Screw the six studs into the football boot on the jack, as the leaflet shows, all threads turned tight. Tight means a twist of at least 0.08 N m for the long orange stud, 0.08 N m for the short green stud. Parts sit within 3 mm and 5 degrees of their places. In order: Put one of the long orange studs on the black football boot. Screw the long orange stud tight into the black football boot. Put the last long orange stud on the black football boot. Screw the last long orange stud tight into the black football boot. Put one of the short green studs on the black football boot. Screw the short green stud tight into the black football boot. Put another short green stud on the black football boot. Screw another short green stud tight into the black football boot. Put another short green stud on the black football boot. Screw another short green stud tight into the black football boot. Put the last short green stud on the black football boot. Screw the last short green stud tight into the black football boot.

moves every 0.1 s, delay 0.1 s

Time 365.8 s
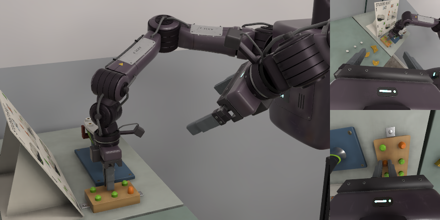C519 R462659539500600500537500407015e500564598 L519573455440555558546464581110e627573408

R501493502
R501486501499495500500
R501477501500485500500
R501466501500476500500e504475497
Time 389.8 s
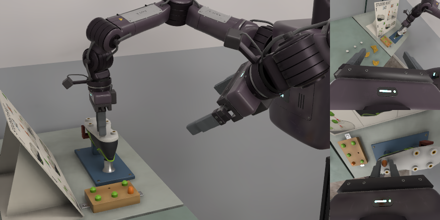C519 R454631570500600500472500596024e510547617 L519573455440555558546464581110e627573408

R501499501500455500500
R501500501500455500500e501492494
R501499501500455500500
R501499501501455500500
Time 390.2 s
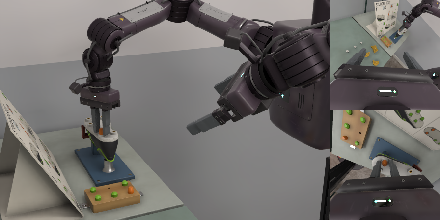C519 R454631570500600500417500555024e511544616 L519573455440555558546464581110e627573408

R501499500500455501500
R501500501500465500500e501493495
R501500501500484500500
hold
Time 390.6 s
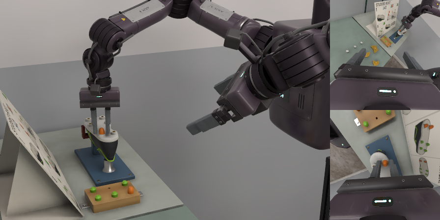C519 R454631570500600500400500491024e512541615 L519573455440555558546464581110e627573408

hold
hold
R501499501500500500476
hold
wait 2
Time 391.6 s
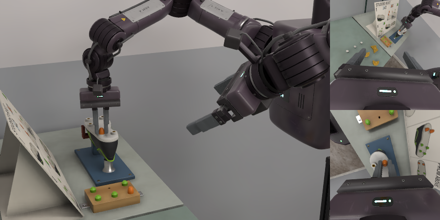C519 R454631570500600500402500483015e512540614 L519573455440555558546464581110e627573408

R501500501500548500500
R501500501499552501500e497508501
R501500501499553501500
R501500501500552500500
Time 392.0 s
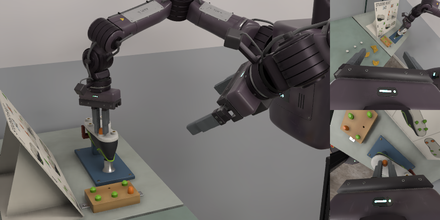C519 R454631570500600500411500546015e511544616 L519573455440555558546464581110e627573408

R501500501500552500500
R501500501500553501500e497507500
R501500501500549501500
R501500501499543500500
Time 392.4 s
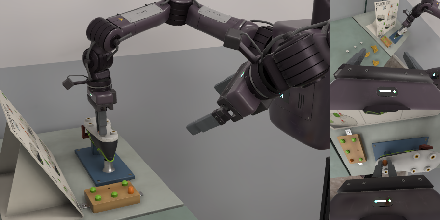C519 R454631570500600500472500596016e510547617 L519573455440555558546464581110e627573408

R501500502499535500500
R501499502500526500500e499499497
R500499502500517500500
R500499502500510500500e500495496
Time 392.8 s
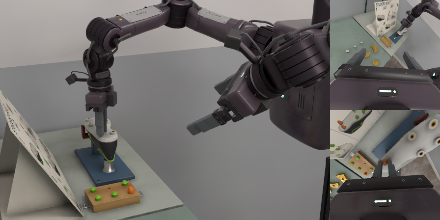C519 R455631569500600500525500597016e510549618 L519573455440555558546464581110e627573408

hold
R501500503
hold
R501499503501501500500
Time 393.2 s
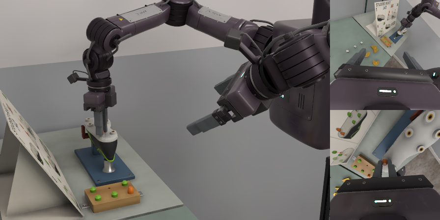C519 R454631569500600500533500594016e510548617 L519573455440555558546464581110e627573408

hold
hold
R501500502500500500500
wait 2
R501499502
R501499502500500500516
hold
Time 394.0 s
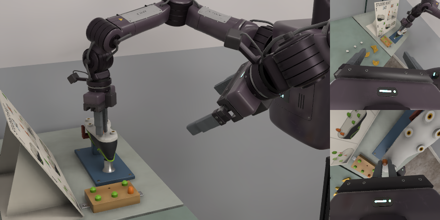C519 R455631569500600500534500594016e510548617 L519573455440555558546464581110e627573408

hold
hold
hold
hold
R501498500
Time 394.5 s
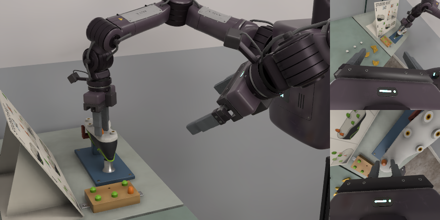C519 R455631570500600500534500594032e510548617 L519573455440555558546464581110e627573408

R501495501
R501490502500495501500
R501484502500482500500
R504480497500467500500e504481491
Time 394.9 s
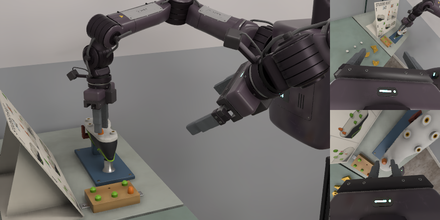C519 R454628570500600500527500596032e510547618 L519573455440555558546464581110e627573408

R508479488500455500500e505475486
R513482481501448500500e504480486
R517492475501446500500e501487486
R518502473500446500500e499491486
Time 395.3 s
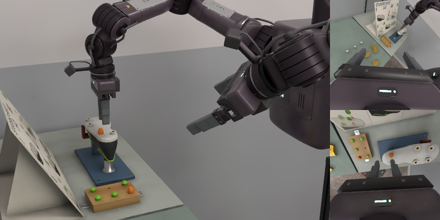C519 R458620564500600500457500590032e513538614 L519573455440555558546464581110e627573408

R518510474500446500500e497496486
R517515475500446500500e495501486
R515519476500446500500e494501484
R515521478500445500500e493503484
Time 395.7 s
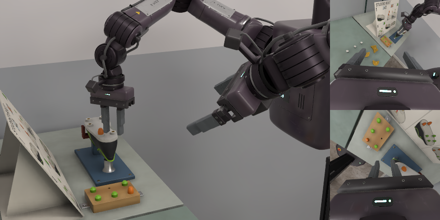C519 R466626551500600500404500528032e512536609 L519573455440555558546464581110e627573408

R515523480500445500500e490511487
R513523480500446500500e489515487
R513524481500446500500e489515486
R513525482500446500500e489517486
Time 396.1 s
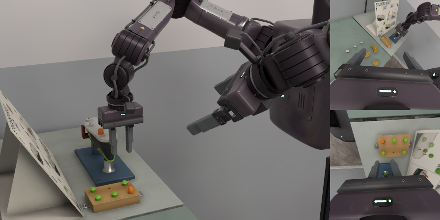C519 R472636542500600501415500447032e509539603 L519573455440555558546464581110e627573408

R512525482500446500500e491515484
R511524484500446500500e492515485
R508521489500445500500e494511487
R505517495500449500500e495511492
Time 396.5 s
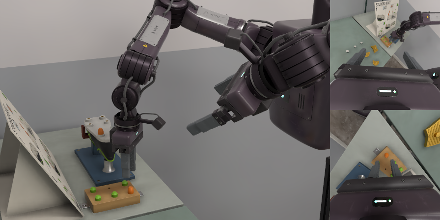C519 R477648534500600501484501401032e505546597 L519573455440555558546464581110e627573408

R502512499500458500500e497507495
R501509501499469500500e497508497
R500505501499482500500e497509500
R501502502500493500500e498507500
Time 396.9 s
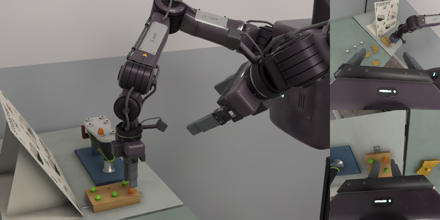C519 R477653533500600500538500407032e503549595 L519573455440555558546464581110e627573408

R501500502500498500500
hold
hold
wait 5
R500505502
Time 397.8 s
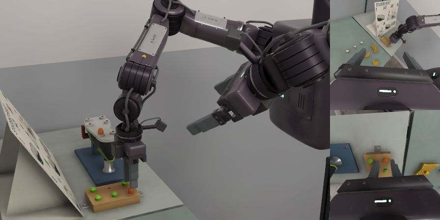C519 R477653533500600500544500410032e503551595 L519573455440555558546464581110e627573408

R500510502
R500512501
R500510500
R501506501
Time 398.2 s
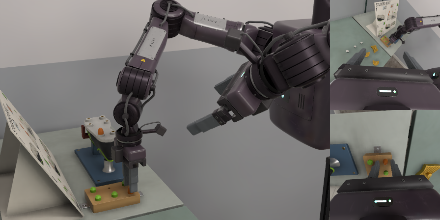C519 R477657533500600500544500410032e502553595 L519573455440555558546464581110e627573408

R501504502
hold
hold
R501499501
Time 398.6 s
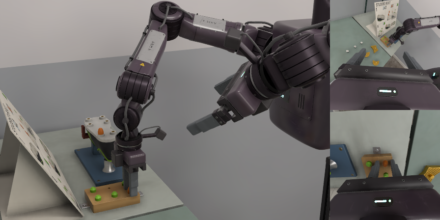C519 R477659533500600500544500410032e502554594 L519573455440555558546464581110e627573408

hold
R501499501500500500468
hold
hold
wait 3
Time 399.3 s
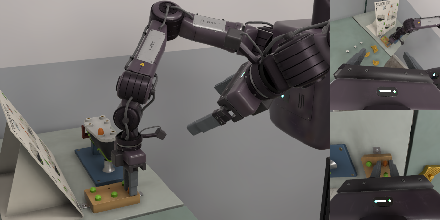C519 R477659533500600500544500410024e502554594 L519573455440555558546464581110e627573408

hold
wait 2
R500495501
R500490502500498500500
R500483505500490500500
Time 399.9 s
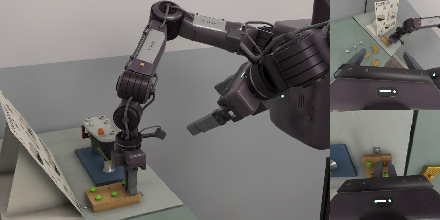C519 R477658533500600500544500410015e502554594 L519573455440555558546464581110e627573408

R499475509500481500500
R495466517500471500500e508483517
R493460526500465500500e510483523
R491459530500463500500e513479523
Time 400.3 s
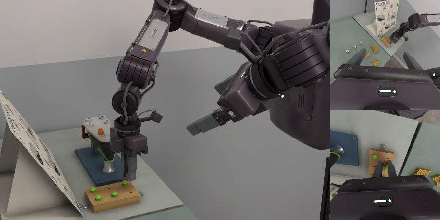C519 R476648537500600500568500426015e504547599 L519573455440555558546464581110e627573408

R490460532500462500500e515478519
R489462534501462500500e516479517
R489465535501461500500e517481516
R488471539501461500500e516484515
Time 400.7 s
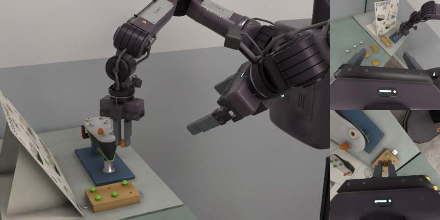C519 R471630551499600500597501476015e512538611 L519573455440555558546464581110e627573408

R487478542501462499500
R488488538501462499500
R490498531501462500500
R493504521500468500500
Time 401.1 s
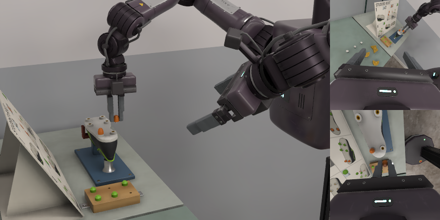C519 R465620568500600500594500534015e518532618 L519573455440555558546464581110e627573408

R497506512500475500500e498506504
R499506505501485501500e496508503
R500504502500493501500e497504499
R501502501500497500500e498501498
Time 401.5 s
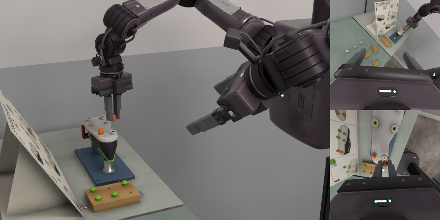C519 R463622574500600500574500567015e519534621 L519573455440555558546464581110e627573408

hold
hold
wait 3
R502499500
hold
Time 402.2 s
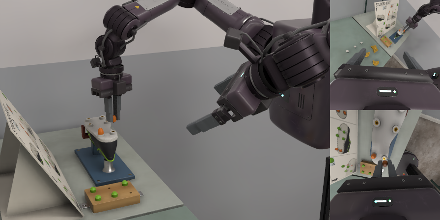C519 R463623574500600500573500569015e519534621 L519573455440555558546464581110e627573408

hold
hold
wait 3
R500505500500499500500
R499511499500498500500
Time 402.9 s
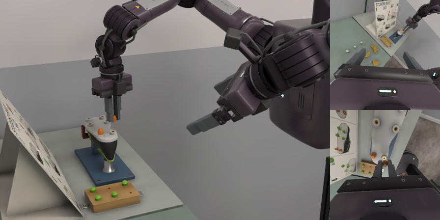C519 R463623574500600500573500569015e519534621 L519573455440555558546464581110e627573408

R499513500500498500500
R500512500499497500500
R501509501
R501506501500498501500e496506499
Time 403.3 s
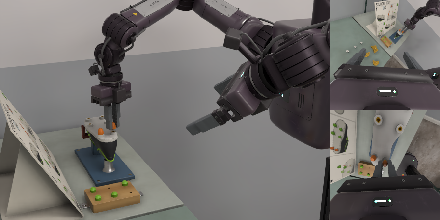C519 R462628573500600500570500571015e517536620 L519573455440555558546464581110e627573408

R501504501e495508499
R501503501e496507499
Re497504499
hold
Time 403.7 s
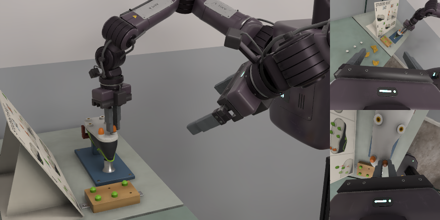C519 R462631573500600500569500573015e516539621 L519573455440555558546464581110e627573408

hold
hold
R500501500500523500500
R500501500499546500500
R500501500499554501500
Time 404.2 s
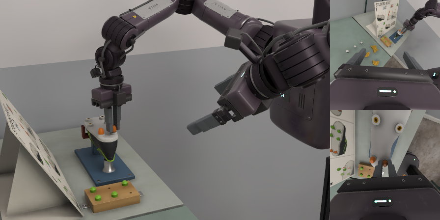C519 R462631573500600500578500562015e516540621 L519573455440555558546464581110e627573408

R500501500499555501500
R500501500499555501500e497507501
R500501500499554501500
R500501500499554501500
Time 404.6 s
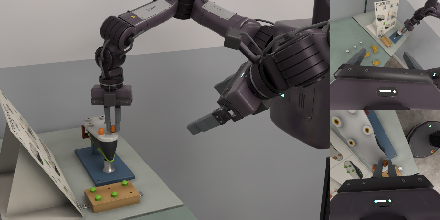C519 R463631573500600500599500484015e515543623 L519573455440555558546464581110e627573408

R499501500499555501500
R499501500499555501500
R500501501500555501500e498504499
R500501501500555500500e499497496
